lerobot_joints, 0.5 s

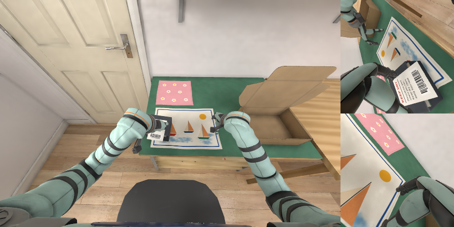R joints 15 27 -13 121 43 -104 59, 456 -238 39, 0 -5 -100, 100 -1 0, 79, tips 13 -7 104, 18 84 106, 3 85 105. L joints 32 18 -34 134 71 -138 27, 385 78 121, 37 38 -85, -32 91 26, 81, tips 13 10 103, 18 -89 104, 3 -90 105. Torso joints 239. Base. Camera 138 1 575, 59 1 -81, 2 -100 0
{"right_j1.pos": 14.8, "right_j2.pos": 27.1, "right_j3.pos": -13.3, "right_j4.pos": 120.6, "right_j5.pos": 43.2, "right_j6.pos": -103.9, "right_j7.pos": 59.4, "right_grip.pos": 98, "right_thumb_x.pos": 12.7, "right_thumb_y.pos": -6.9, "right_thumb_z.pos": 104.3, "right_index_x.pos": 17.7, "right_index_y.pos": 83.8, "right_index_z.pos": 106.0, "right_middle_x.pos": 3.4, "right_middle_y.pos": 85.3, "right_middle_z.pos": 105.2, "left_j1.pos": 31.6, "left_j2.pos": 18.0, "left_j3.pos": -34.4, "left_j4.pos": 133.6, "left_j5.pos": 70.9, "left_j6.pos": -137.8, "left_j7.pos": 26.6, "left_grip.pos": 100, "left_thumb_x.pos": 12.7, "left_thumb_y.pos": 10.4, "left_thumb_z.pos": 103.3, "left_index_x.pos": 17.8, "left_index_y.pos": -89.1, "left_index_z.pos": 104.2, "left_middle_x.pos": 3.4, "left_middle_y.pos": -89.6, "left_middle_z.pos": 105.2, "t1.pos": 239.5, "forward.pos": 0.0, "left.pos": 0.0, "turn_left.pos": 0.0}

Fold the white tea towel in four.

{"right_j1.pos": 14.8, "right_j2.pos": 27.1, "right_j3.pos": -13.3, "right_j4.pos": 120.7, "right_j5.pos": 43.2, "right_j6.pos": -103.9, "right_j7.pos": 59.4, "right_grip.pos": 98, "right_thumb_x.pos": 12.8, "right_thumb_y.pos": -7.0, "right_thumb_z.pos": 104.6, "right_index_x.pos": 17.7, "right_index_y.pos": 85.6, "right_index_z.pos": 106.2, "right_middle_x.pos": 3.4, "right_middle_y.pos": 85.1, "right_middle_z.pos": 105.2, "left_j1.pos": 38.3, "left_j2.pos": 15.7, "left_j3.pos": -41.0, "left_j4.pos": 127.3, "left_j5.pos": 73.6, "left_j6.pos": -136.3, "left_j7.pos": 16.3, "left_grip.pos": 100, "left_thumb_x.pos": 12.7, "left_thumb_y.pos": 10.4, "left_thumb_z.pos": 103.3, "left_index_x.pos": 17.8, "left_index_y.pos": -89.1, "left_index_z.pos": 104.3, "left_middle_x.pos": 3.4, "left_middle_y.pos": -89.6, "left_middle_z.pos": 105.2, "t1.pos": 239.5, "forward.pos": 0.0, "left.pos": 0.0, "turn_left.pos": 0.0}
